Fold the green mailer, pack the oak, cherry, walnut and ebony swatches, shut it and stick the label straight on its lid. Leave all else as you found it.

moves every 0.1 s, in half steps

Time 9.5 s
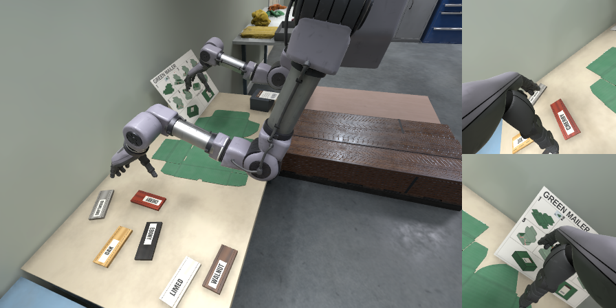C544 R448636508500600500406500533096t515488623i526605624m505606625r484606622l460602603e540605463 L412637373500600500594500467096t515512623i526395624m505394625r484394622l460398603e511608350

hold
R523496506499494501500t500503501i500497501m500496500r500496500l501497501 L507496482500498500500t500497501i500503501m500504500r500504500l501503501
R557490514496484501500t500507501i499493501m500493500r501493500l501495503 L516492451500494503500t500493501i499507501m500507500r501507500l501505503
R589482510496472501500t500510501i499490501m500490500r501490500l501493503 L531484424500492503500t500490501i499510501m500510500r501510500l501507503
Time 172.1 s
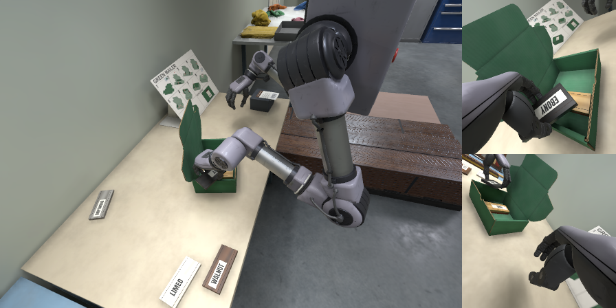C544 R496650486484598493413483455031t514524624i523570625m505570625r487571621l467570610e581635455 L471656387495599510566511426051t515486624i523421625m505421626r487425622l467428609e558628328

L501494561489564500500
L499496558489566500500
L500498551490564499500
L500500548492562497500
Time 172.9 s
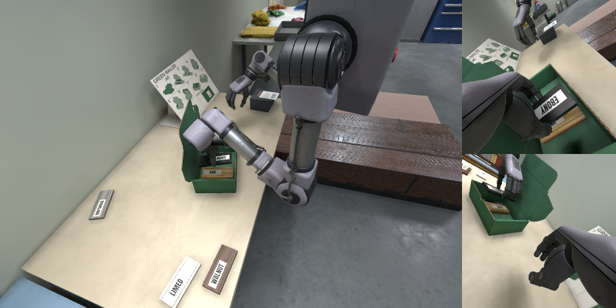C544 R496650486484598493413483455031t514524624i523570625m505570625r487571621l467570610e581635455 L471657404500600500496500400051t515486624i523421625m505421626r487425622l467428610e535636349

L503528500
L501510499500500500500
Lt502474495m500511496
hold
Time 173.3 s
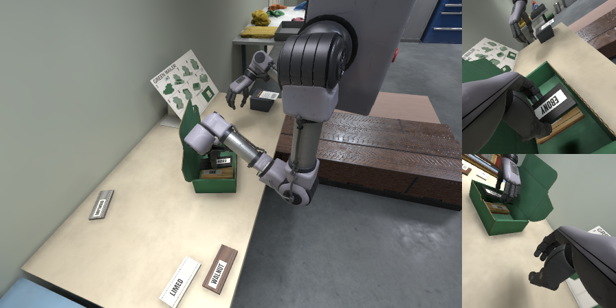C544 R496650486484598492413483455031t514524624i523570625m505570625r487571621l467570610e581635455 L471661404500600500495500400051t515486624i523421625m505421626r487425622l467428609e536636348

L499504501
L499522501
L500542500t502472494i499515498
L503550500i499516498m500511497r500502500
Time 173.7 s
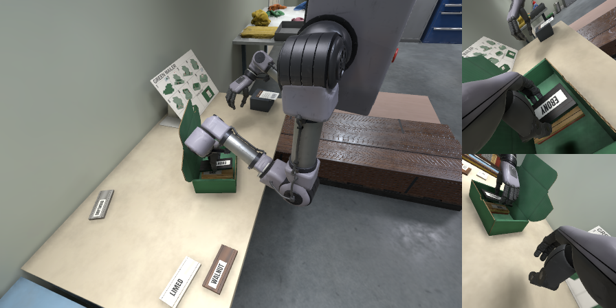C544 R496650486484598493413483455031t514524624i523570625m505570625r487571621l467570610e581635455 L471665404500600500495500400051t515486624i523421625m505421625r487425622l467428610e537636348

L500544500
L500534500
L500522500
L500512500
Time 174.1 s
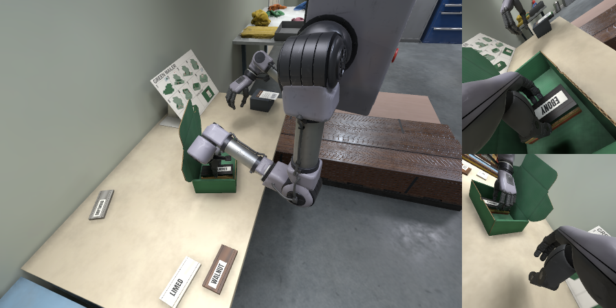C544 R496650486484598493413483455031t514524624i523570625m505570625r487571621l467570610e581635455 L471672404500600500495500400049t515486624i523422626m505423624r487425622l467428610e539635347

Lt502475496i499513498m500509499r500502500
Lt502477496i500511498m500508499
Lt501482497i500507499r500503499
R503500503 Lt501487498i500505499m500506498r500502500
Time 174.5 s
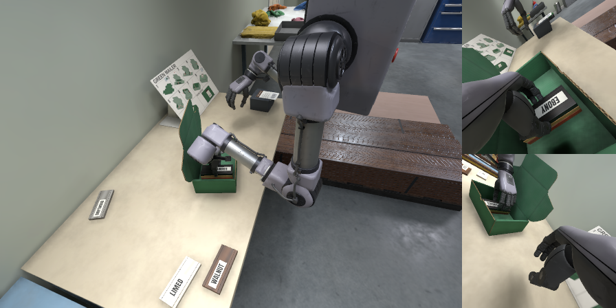C544 R496650486484598492413483455031t514524624i523570625m505570625r487571621l467570610e581635455 L471672404500600501495501400046t515484624i523424625m505422625r487427621l467428610e539635347

R513500521 L501504499t500496500i500502500m500502500r500500501
R525498540 L501500499t500501500i500500501m500500501r500498501
R533498552 Li500499500m500499500r500497500l500499500
R530498549 Lt500501500l500498500
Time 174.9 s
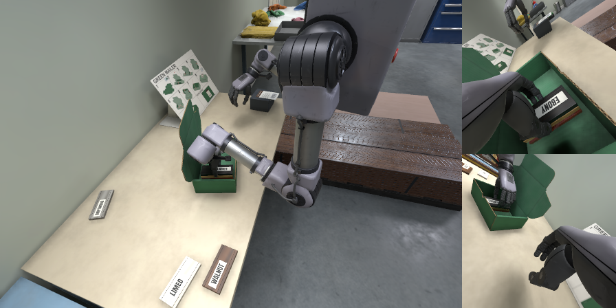C544 R500650493484599493413483454031t514524624i523570625m505570625r487571621l467570610e588634465 L471672404500600501495501400048t515486624i523424625m505422625r487426622l467428610e538635347

R518500530 L501498499i500498500m500498500r500498500
R508500511499500499500 L501494499t500503500i500496500m500496500r500496500l499496500
L499484499t500506500i501491500m500493500r499491500l498493500
R499500499 L499472501t500508500i501490500m500490500r499488500l497487500
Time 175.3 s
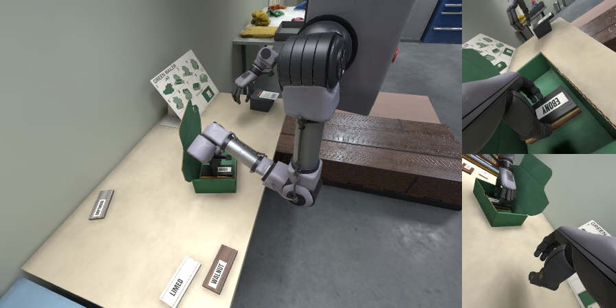C544 R503650497485599492413483455031t514524624i523570625m505570625r487571621l467570610e592632471 L471670404500600500495500400056t515489624i524419625m505417625r486421622l466423610e538635347

L500464500t500509500i501489500m500489500r499487500
L500458500t500510500i501490500m500489500r499488500l498492499
L500454500t500509500i501491500m500491500r499490500l498491497
R500500500 L500450500503500500500m500495500
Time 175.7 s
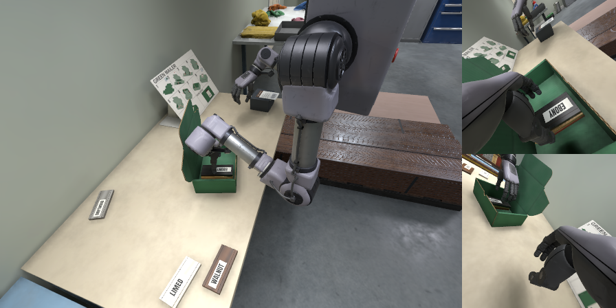C544 R503650496485599492413483455031t514524624i523570625m505570625r487571621l467570610e592632470 L471662404500600500495500400081t515501624i525406625m505404625r485405622l463409608e537636348

L504458504514502500500m500499500
L510470507528504500500
L517476508541504499500
L521476510547502496500
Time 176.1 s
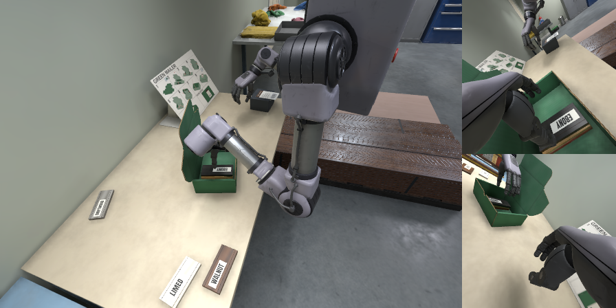C544 R503650497485599492413483455031t514524624i523570625m505570625r487571621l467570610e592632471 L473654406500598517493517402086t515503624i525403625m505402625r485403622l462405607e535634335

L521478510544498496500
L516482510538496496500
L508490506524496496500
hold
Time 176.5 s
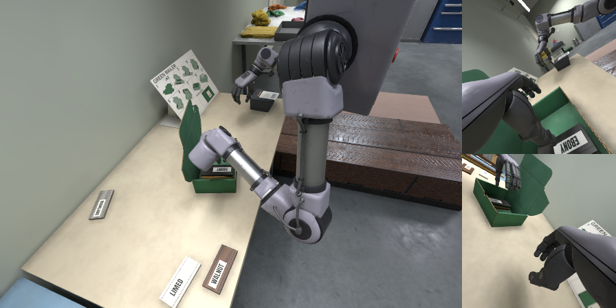C544 R503650496485599492413483455031t514524624i523570625m505570625r487571621l467570610e592632471 L476650409502591541495542409086t515503624i525403625m505402625r485403622l462405607e534629318

hold
hold
B499500501
L500500500 B496496509
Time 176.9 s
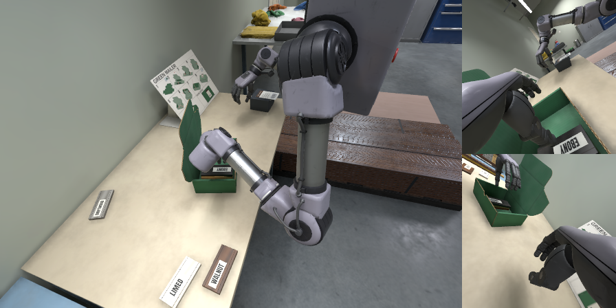C544 R503650496485599492413483454031t514524624i523570625m505570625r487571621l467570610e592632470 L476650409502591542496542409086t515503624i525403625m505402625r485403622l462405607e534628317

B491490525
B485482543
B480475557
B476471565
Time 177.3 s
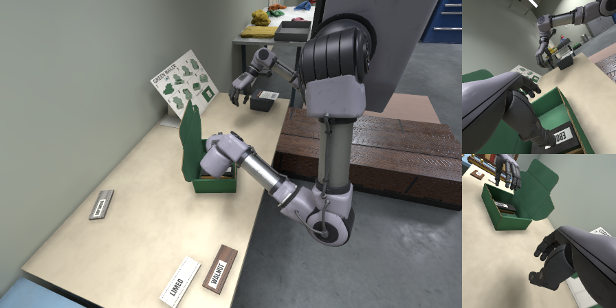C544 R500650491486599490418483445031t514524624i523570625m505570625r487571621l467570610e592632475 L483650401498591542506542410086t515503624i525403625m505402625r485403622l462405607e551628316

B476470568
B477472566
B479476559
B483481546
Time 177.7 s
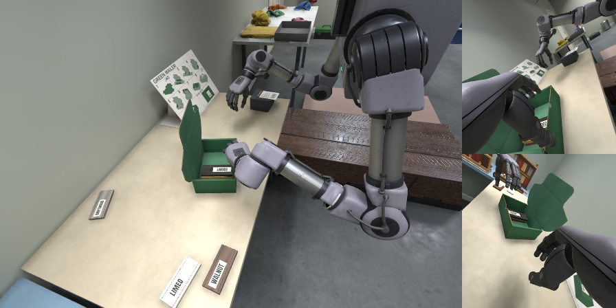C544 R497650481488599488430483431031t514524624i523570625m505570625r487571621l467570610e590632483 L498650390490591541523542412086t515503624i525403625m505402625r485403622l462405607e580628319

B489487530
B496495512
hold
hold
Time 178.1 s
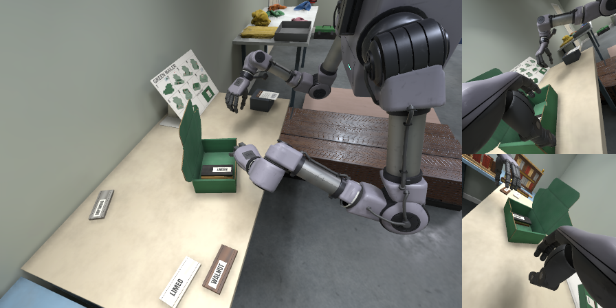C544 R497650478489599487434483427031t514524624i523570625m505570625r487571621l467570610e590632485 L502650387487591540528542414086t515503624i525403625m505402625r485403622l462405607e589628321

hold
hold
hold
hold
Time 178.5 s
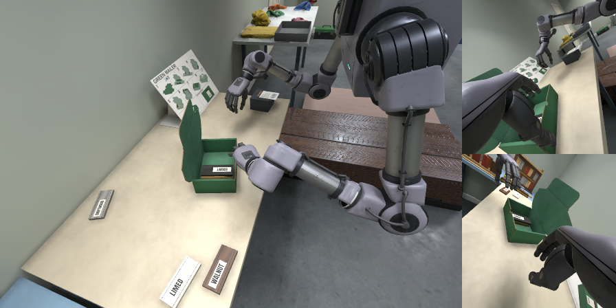C544 R497650478489599487434483427031t514524624i523570625m505570625r487571621l467570610e590632485 L502650387488591540527542414086t515503624i525403625m505402625r485403622l462405607e588629321

L484506467494490494500
L470512434490478487500
L459516405486470483500
L455518393484466482500
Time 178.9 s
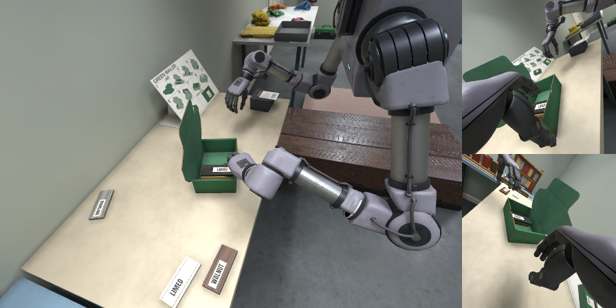C544 R497650478489599487434483427031t514524624i523570625m505570625r487571621l467570610e590632485 L497652375490594533541534416086t515503624i525403625m505402625r485403622l462405607e585622308

L455518390483466483500
L456518391483466486500
L458518390482466487500
L458518387482466487500
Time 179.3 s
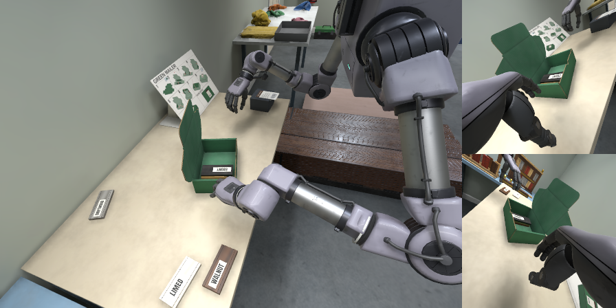C544 R497650478489599487434483427031t514524624i523570625m505570625r487571621l467570610e590632485 L488656352495598520564519426086t515503624i525403625m505402625r485403622l462405607e578606288

L460518384480468489500
L463520387480470492500
L467522388482468493500
L470526388483466494500
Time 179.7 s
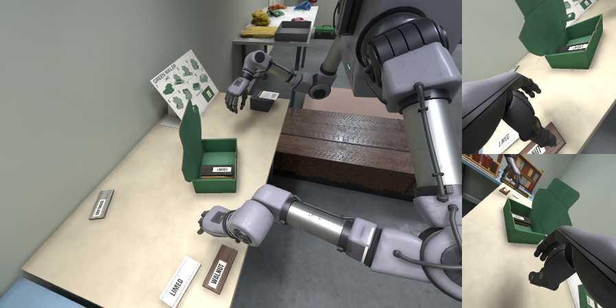C544 R497650478489599487434483427031t514524624i523570625m505570625r487571621l467570610e590632485 L480660327499600506581504441086t515503624i525403625m505402625r485403622l462405607e572593278

L479530402489468497500
L486536421493470499500
L493546451496480499500
L497548483
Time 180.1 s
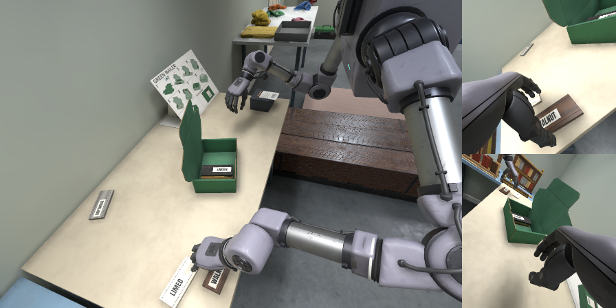C544 R497650478489599487434483427031t514524624i523570625m505570625r487571621l467570610e590632485 L477667310500600500591500458086t515503624i525403625m505402625r485403622l462405607e573593278

L501534501
L501512504499500501500
hold
L500498500
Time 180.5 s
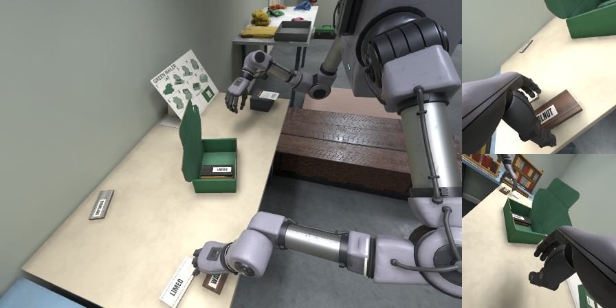C544 R497650478489599487434483427031t514524624i523570625m505570625r487571621l467570610e590632485 L477672310500600500591500459086t515503624i525403625m505402625r485403622l462405607e574599282

L500502500t500498500i500502500m500502500l500502501
L499516504t500495500i499506500m500506500r500504500l501505502
L499530507t500492500i499509500m500509500r501507500l502507502
L499534507t500490500i499510500m500510500r501510500l502509502
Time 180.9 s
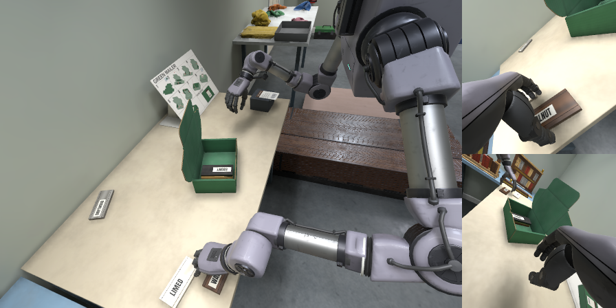C544 R497650478489599487434483427031t514524624i523570625m505570625r487571621l467570610e590632485 L477675311500600500591500459075t515498624i525409625m505408625r485406622l463410609e575603285

L500532503t500489500i499510500m500511500r501510500l502509501
L500522500t500489500i499510500m500511500r501511500l502509500
L500512500t500490500i500505500m500510500r501511500l501504500
L500504500t500502500i500505500m500505500r500505500l501503500
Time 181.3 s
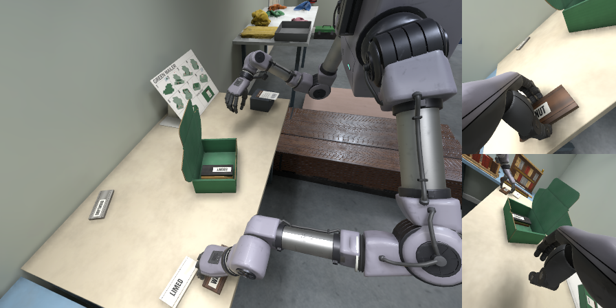C544 R497650478489599487434483427031t514524624i523570625m505570625r487571621l467570610e590632485 L476679311500600500591500459053t514488625i523420625m505420625r486420622l465421610e575608289

Lt501488499i500506500m500502500r500504499l501503500
L501504499t502471494i499513498m500505499r500504499
Lt504458489i499518497m500508498r500506499
Lt504461489i499519496m500509498
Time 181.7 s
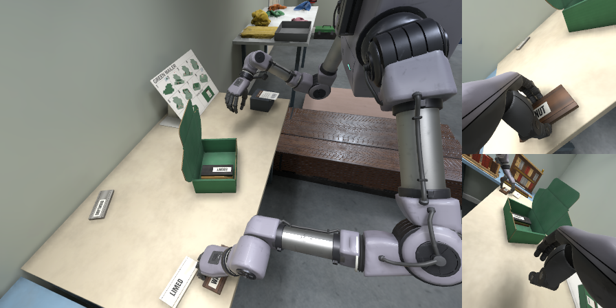C544 R497650478489599487434483427031t514524624i523570625m505570625r487571621l467570610e590632485 L476680311500600500591500459050t515486624i523421625m505421625r486422622l466424610e575608289

Lt504460488i498522495m500512497l500502500
Lt503463490i498521496l501503500
Lt503467492i499519497m500511498r500505499
Lt502471493i499516497m500509498
L500500500t502474495i499514498m500508499r500504500
L500494500t502477496i499513498m500507499r500503500
L500484500t501479497i499512499
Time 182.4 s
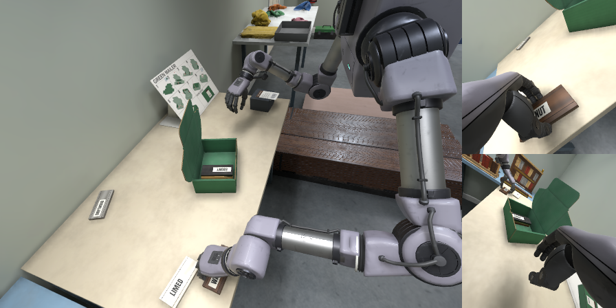C544 R497650478489599487434483427031t514524624i523570625m505570625r487571621l467570610e590632485 L476679311500600500591500459051t515487624i523421626m505421625r486422622l467427610e575608289

L500468500t501480497i499511499
L500456500
L500468500t502477496i499513498
Lt502475495i499514497m500508498r500503500
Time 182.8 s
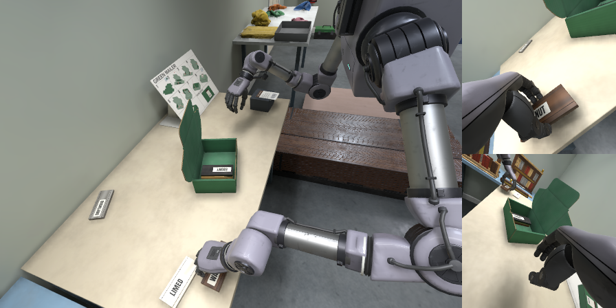C544 R497650478489599487434483427031t514524624i523570625m505570625r487571621l467570610e590632485 L476672311500600500591500459051t514487624i523421626m505421626r487423622l467427610e574601283

Lt502474495m500509498
L500500500t503473495i499515498
L499498504500502500500t503471494i499516498r500503500
L496488535499512499500m500510498
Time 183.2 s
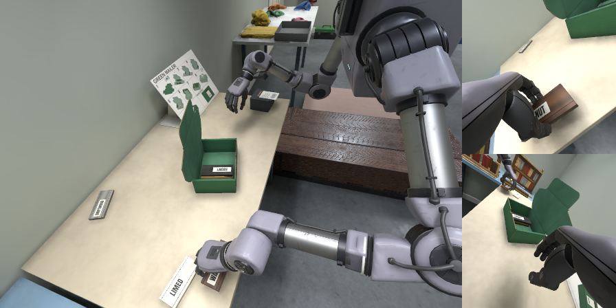C544 R497650478489599487434483427031t514524624i523570625m505570625r487571621l467570610e590632485 L476672311500600500591500458051t514486624i523421626m505420626r487424622l467427610e574601283

L493478572499520499500i499516497r500503500
L487470600499528499500
L489466613499532499500t503473494
L489462619500536500500
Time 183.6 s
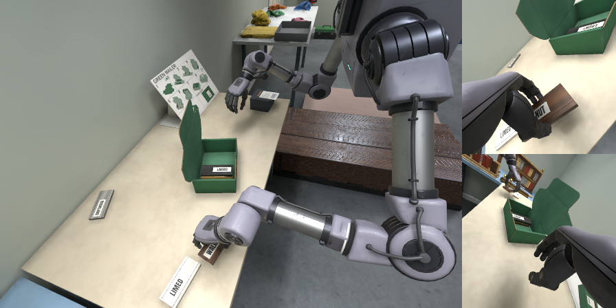C544 R497650478489599487434483427031t514524624i523570625m505570625r487571621l467570610e590632485 L475667330501600498582498442051t514486624i523421626m505421626r487425622l467427610e571613294

L490462617503536500500t503474495i499515498
L490460620503540500500
L490462620503540500500
L492466619503542500500t503475496i499514498m500509498
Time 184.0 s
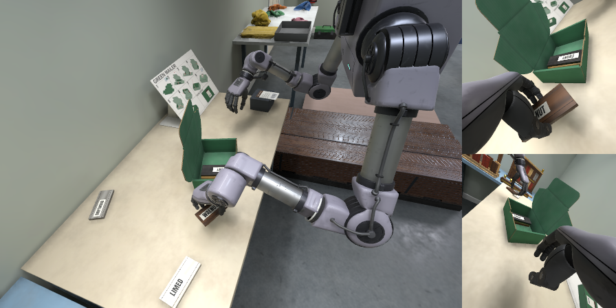C544 R497650478489599488434483427031t514524624i523570625m505570625r487571621l467570610e590632485 L473659354500600499563500422051t515486624i523421626m505421626r487425622l467427610e563627317

L493468620506544500500
L494474619504544501500t502476496
L494480619503546500500
L496488623501550501500t502475495
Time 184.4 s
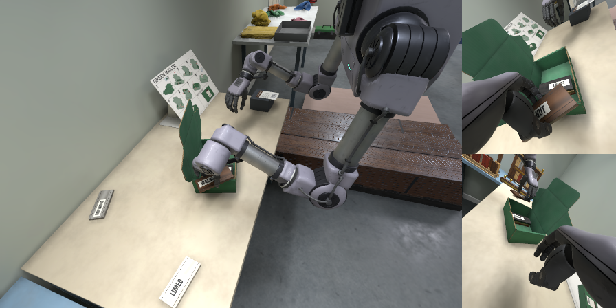C544 R497650478489599487434483427031t514524624i523570625m505570625r487571621l467570610e590632485 L471653380500600502534502406051t515487624i523421626m505421626r487425622l467427610e552633347

L496498620500552500500
L500512605497550500500
L501522583494544500500
L501534549497528500500
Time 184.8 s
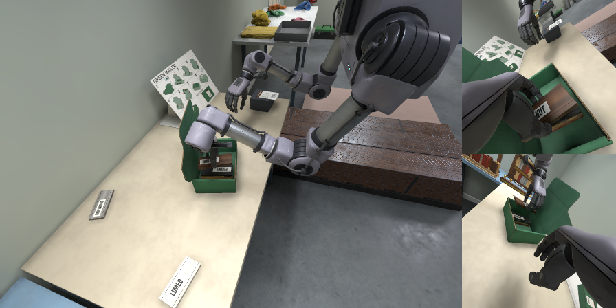C544 R497650478489599488434483427031t514524624i523570625m505570625r487571621l467570610e590632485 L471655402500600501500501400051t515486624i523421626m505421626r487425622l467427610e544628372

L500540517
L500530497
hold
hold
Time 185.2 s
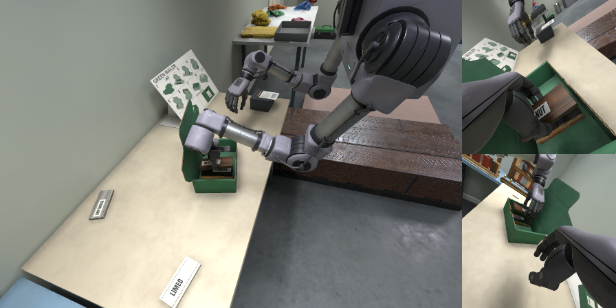C544 R497650478489599487434483427031t514524624i523570625m505570625r487571621l467570610e590632485 L471661404500600500495500400051t515486624i523421626m505421626r487425622l467427610e544628373

L500498500499500501500
hold
L500500500500500500500
hold
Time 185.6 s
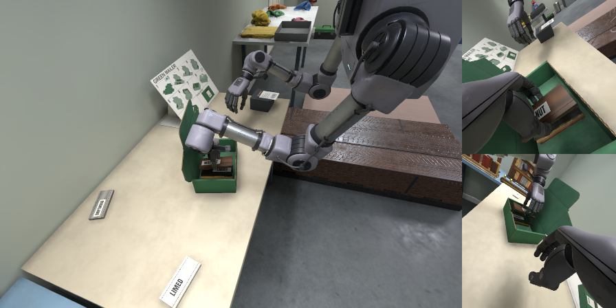C544 R497650478489599487434483427031t514524624i523570625m505570625r487571621l467570610e590632485 L471661404500600500495500400051t515486624i523421626m505421626r487425622l467427610e544628373

hold
L500524500
L501548501
L503550500
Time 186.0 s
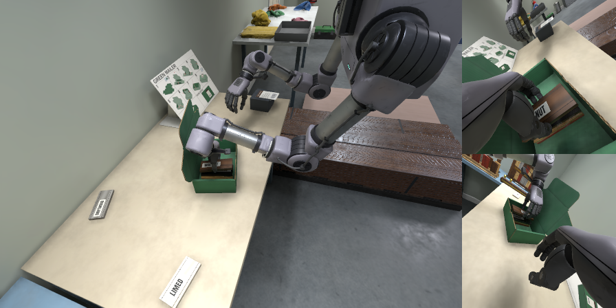C544 R497650478489599487434483427031t514524624i523570625m505570625r487571621l467570610e590632485 L471666404500600500495500400051t515486624i523421626m505421626r487425622l467427610e545628373

L500536500
L499518499
L500508500
hold
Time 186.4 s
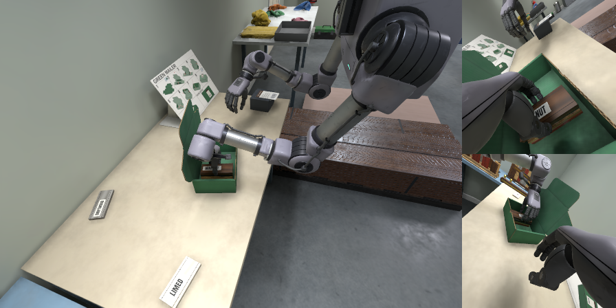C544 R497650478489599487434483427031t514524624i523570625m505570625r487571621l467570610e590632485 L471670404500600501495501400050t515486624i523422626m505421626r487425622l467427610e545629372

Lt501476496i499513498m500508498
Lt500482497i500510498m500506498r500501500
L501504499t500494500i500503500m500502500
L501500499t501500500i500499500m500499500r500499500
Lt500501500l500499500
Li500499500m500499500r500498500l500498500
L500498500i500499500m500499500r500498500
